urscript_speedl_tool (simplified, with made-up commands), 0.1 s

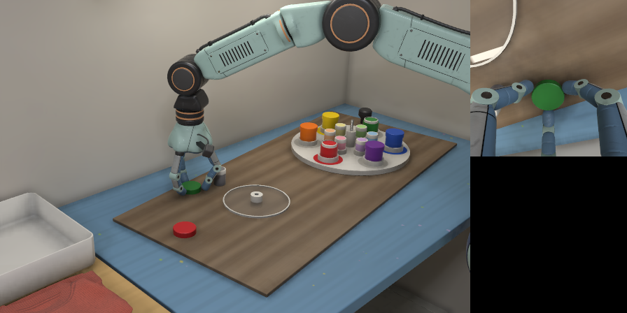R -90 605 1200, -1 100 -1, -100 -1 3, 45, tips 0 -32 146, 26 15 146, -26 15 146. Base. Camera 628, 1 41 91, 100 -1 0

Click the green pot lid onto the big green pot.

speedl(in_tool([0.000, 0.000, 0.000, 0.00, 0.00, 0.00]), a=5)
rq_move(205)
set_thumb([0.000, 0.000, 0.000])
set_index([0.000, 0.000, 0.000])
set_middle([0.000, 0.000, 0.000])
set_base([0.000, 0.000, 0.00])
